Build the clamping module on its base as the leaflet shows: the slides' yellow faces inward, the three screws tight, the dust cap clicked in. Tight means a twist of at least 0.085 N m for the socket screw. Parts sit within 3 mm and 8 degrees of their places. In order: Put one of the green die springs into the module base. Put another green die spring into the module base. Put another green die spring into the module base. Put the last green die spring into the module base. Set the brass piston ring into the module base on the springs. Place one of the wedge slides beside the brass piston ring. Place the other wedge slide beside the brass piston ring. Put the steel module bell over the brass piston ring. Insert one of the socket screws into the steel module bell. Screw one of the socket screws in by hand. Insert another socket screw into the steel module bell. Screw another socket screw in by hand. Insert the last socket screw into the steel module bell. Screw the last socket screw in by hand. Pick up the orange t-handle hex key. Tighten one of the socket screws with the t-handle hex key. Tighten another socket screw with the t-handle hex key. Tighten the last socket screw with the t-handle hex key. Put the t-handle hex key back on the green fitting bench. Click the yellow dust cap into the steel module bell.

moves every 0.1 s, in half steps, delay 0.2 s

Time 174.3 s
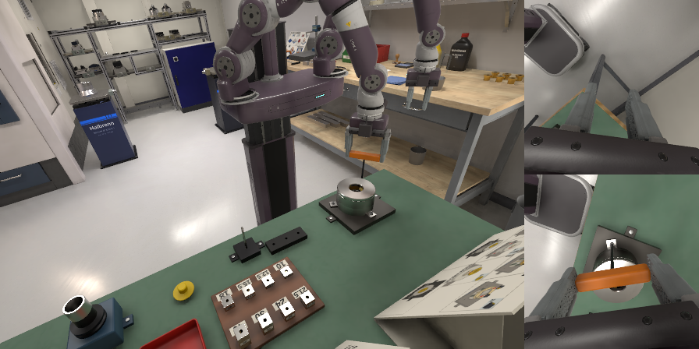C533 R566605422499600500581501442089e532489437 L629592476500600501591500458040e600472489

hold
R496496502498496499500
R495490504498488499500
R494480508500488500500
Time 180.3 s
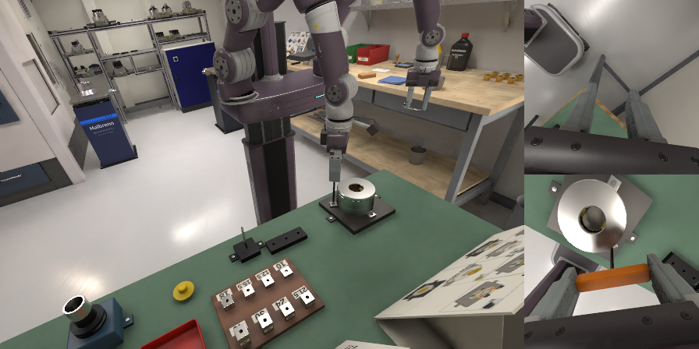C533 R541605407499600500467500406089e518485426 L629592476500600501591500458040e600472489

R481458489499496502500
R473460476502490501500
R482476453506472495500
R492492431511454488500
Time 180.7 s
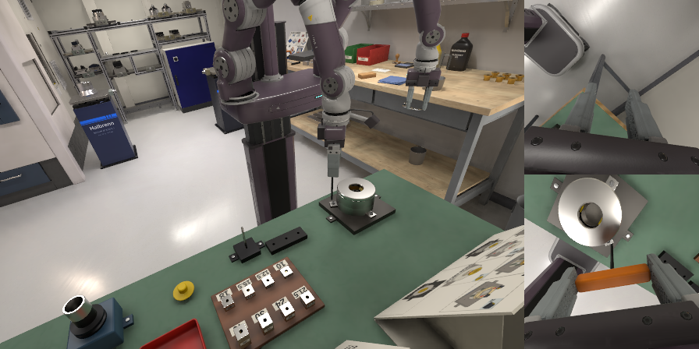C533 R538598404500600500472500404089e513480427 L629592476500600500591500458040e600472489

R499498414511444484500
R501500405508442481500
R499504404505444479500
R500510410503444478500
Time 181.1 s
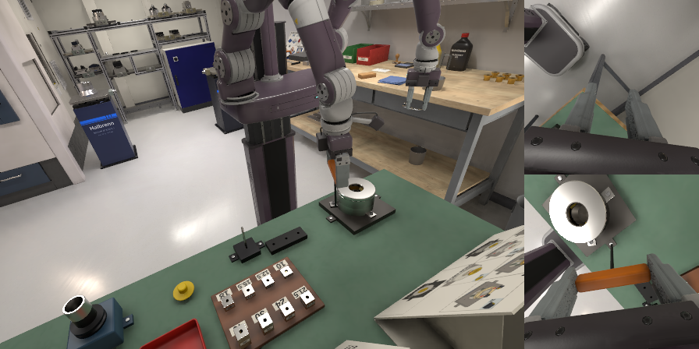C533 R538598386509599511512510401089e508485414 L629592476500600501591500458040e600472489

R501526418501444474500
R502544428500448473500
R499546446496458478500
R498540464495470482500
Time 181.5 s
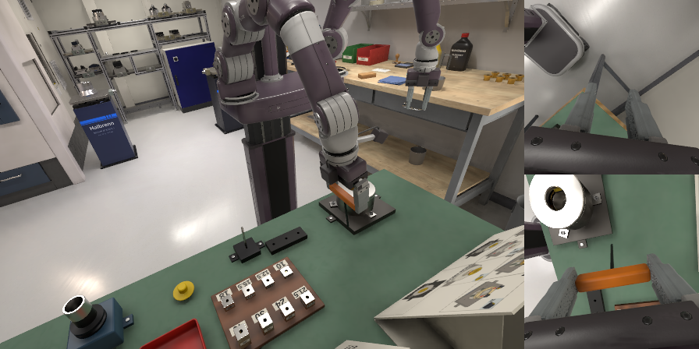C533 R539605366522595522557505418089e504500400 L629592476500600500591500458040e600472489

R499522484497484490500
hold
hold
hold
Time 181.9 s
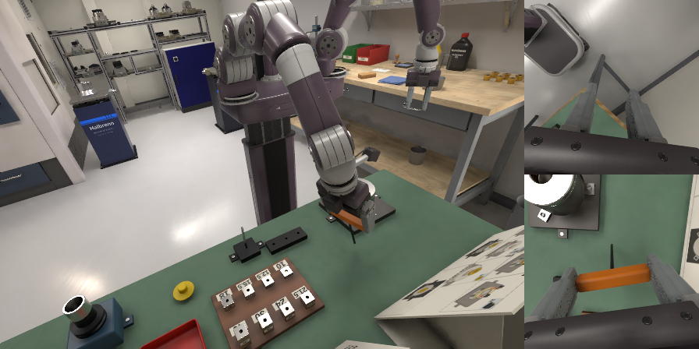C533 R539609362526594523565500424089e503508396 L629592476500600501591500458040e600472489

hold
hold
R500500500
hold
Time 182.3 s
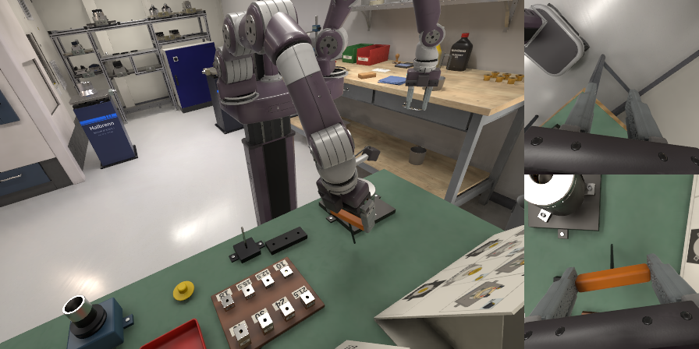C533 R539609362526594522565500424089e503508396 L629592476500600501591500458040e600472489

R500498503
hold
hold
hold
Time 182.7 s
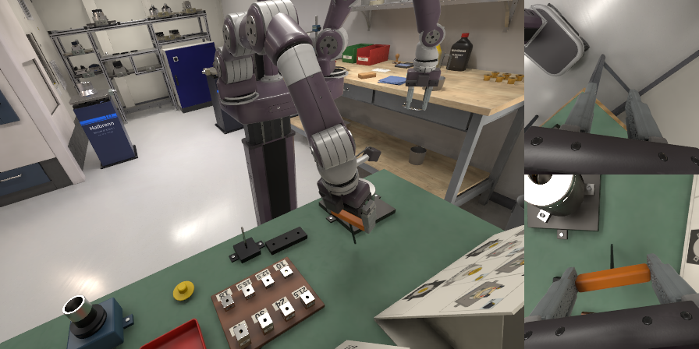C533 R539609362526594522565500424089e503508396 L629592476500600501591500458040e600472489

R497508500500500500506
R496520499
R484524491496500502500
R474524482493500507500
R465526473490500510500
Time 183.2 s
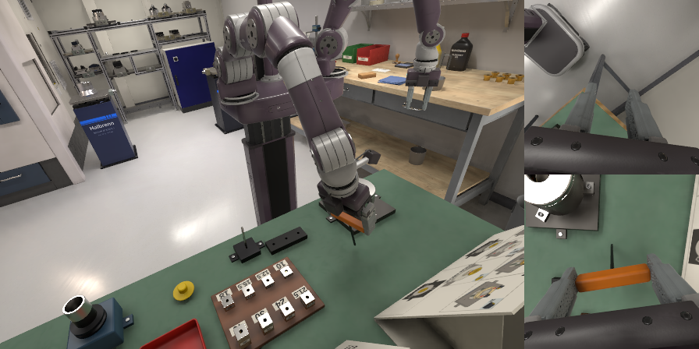C533 R539612362525594522565500424089e503511395 L629592476500600501591500458040e600472489

R462536471489500512506
R462544471488500514500
R465546473488502514500
R468546475488502514500
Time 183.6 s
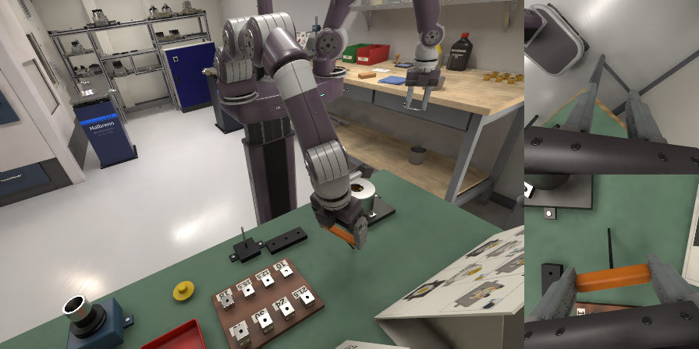C533 R531619356518597516565500424090e502517393 L629592476500600500591500458040e600472489

R471548479488500514500
R477550484488500514500
R482548487488500511500
R487540491489500509500
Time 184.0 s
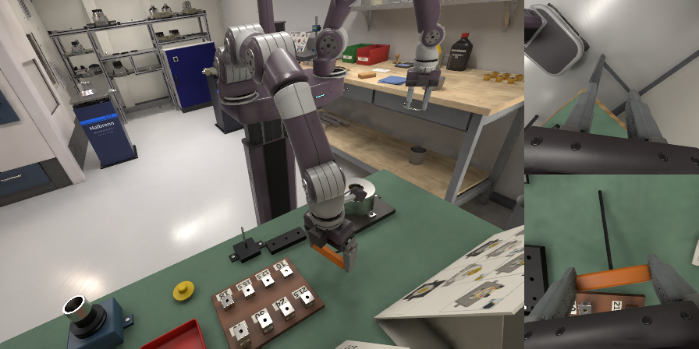C533 R525630350509599509565501424090e502525391 L629592476500600501591500458040e600472489

R492532494491500509500
R495528497494498508500
R494524498494500505500
R496514499
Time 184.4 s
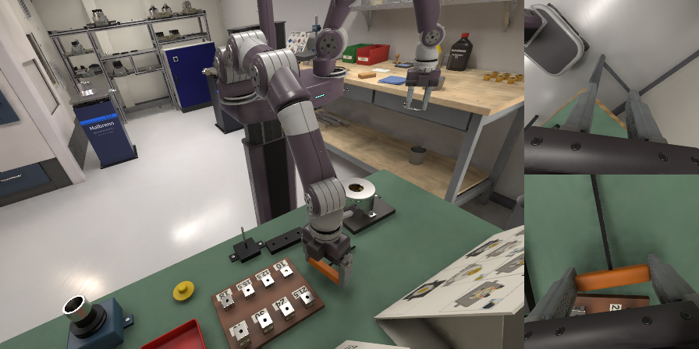C533 R523639348502600502565500424090e503532391 L629592476500600501591500458040e600472489

R497504500499500502500
hold
hold
R499498502499500502514
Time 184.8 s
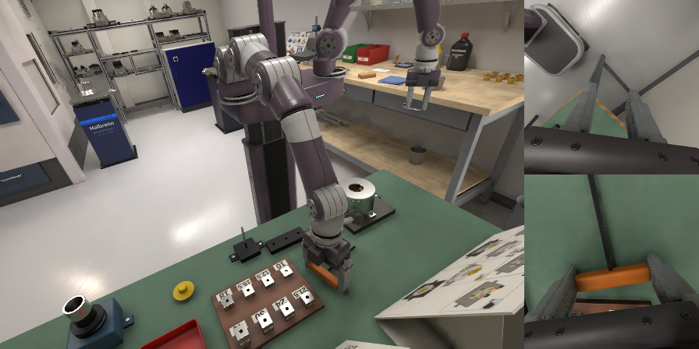C533 R522642348500600501565500424089e504533391 L629592476500600501591500458040e600472489

hold
hold
hold
hold
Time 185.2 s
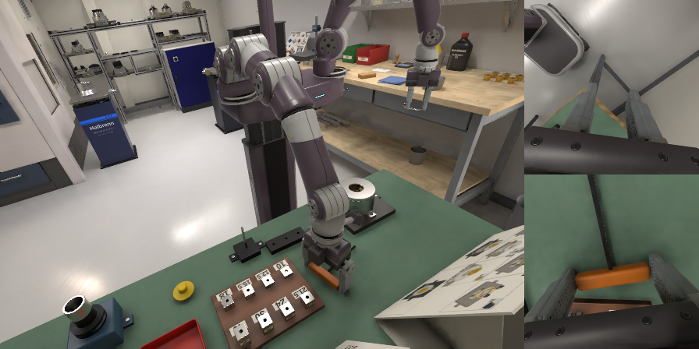C533 R522642348499600500565501424094e504533392 L629592476500600501591500458040e600472489

hold
R498498503
hold
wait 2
R497472500
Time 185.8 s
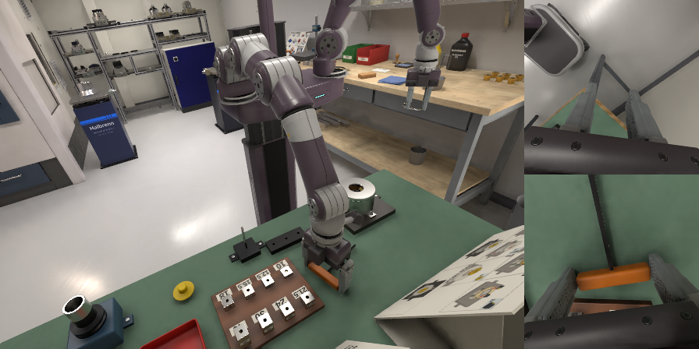C533 R522642348499600500565501424094e504533392 L629592476500600501591500458040e600472489

R492446501500504497500
R472430502497522493500
R451428504497540490460
R429440504499552487460
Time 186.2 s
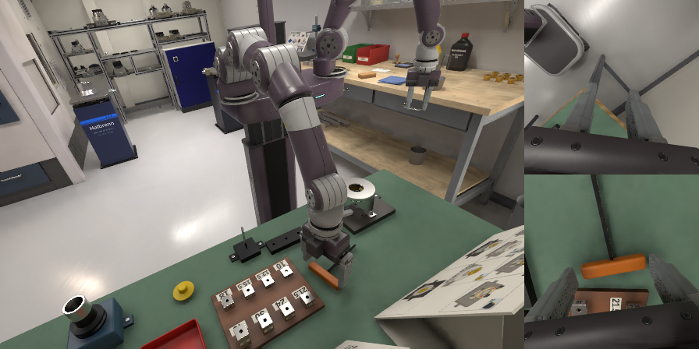C533 R520632348502600499559498419094e501523392 L629592476500600501591500458040e600472489

R414458504499556487460
R406478502498558486489
R400492503498558486500
R399496505498556486500
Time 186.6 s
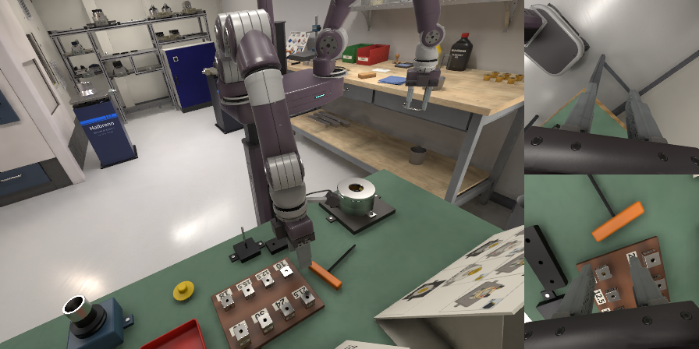C533 R500623349512599493515491402044e488509392 L629592476500600501591500458040e600472489

R399498505498554486500e426484497 Le499500502
R398498506498554486500
R399498505496554488500
R399498505496554488500
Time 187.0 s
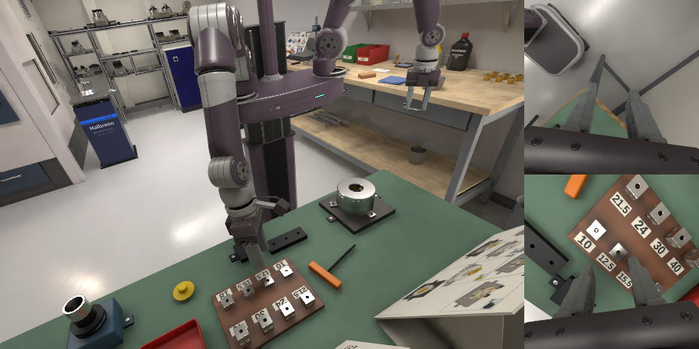C533 R477622349518597485472490405044e471506392 L629591476500600501591500459040e600472489

R399498505496552485500
R399498505496552485500
R399498505496554485500
R403496503496554485500
